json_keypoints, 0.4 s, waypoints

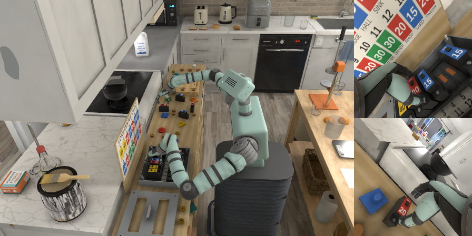R 578 -510 919, 0 0 -100, 100 -1 0, 60, tips 12 3 104, 18 75 105, 3 75 105. L 544 110 914, 1 2 -100, -100 3 0, 43, tips 12 -12 105, 17 -66 105, 4 -67 105. Base. Camera 269 1187 2012, 10 -80 -58, -99 -9 -4
{"right": {"points": [577.3, -509.6, 1039.5, 537.8, -509.1, 919.4, 617.4, -510.1, 919.5], "thumb": [12.4, 3.2, 104.1], "index": [17.5, 75.4, 105.0], "middle": [3.3, 75.4, 105.3]}, "left": {"points": [543.2, 108.4, 1033.7, 512.5, 111.3, 913.6, 575.1, 109.4, 913.9], "thumb": [12.4, -11.5, 104.5], "index": [17.5, -66.5, 105.3], "middle": [3.6, -67.0, 105.2]}, "base": [0.0, 0.0, 0.000]}

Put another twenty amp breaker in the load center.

{"right": {"points": [578.0, -510.0, 1022.3, 544.2, -510.1, 902.3, 611.5, -510.3, 902.2], "thumb": [12.4, 10.2, 104.1], "index": [17.5, 69.4, 105.0], "middle": [3.3, 70.4, 105.3]}, "left": {"points": [542.5, 108.4, 1031.2, 519.1, 111.0, 911.2, 567.2, 109.5, 911.4], "thumb": [13.9, -31.8, 100.5], "index": [17.7, -53.6, 103.2], "middle": [3.8, -59.8, 104.0]}, "base": [-0.1, 0.1, 0.000]}
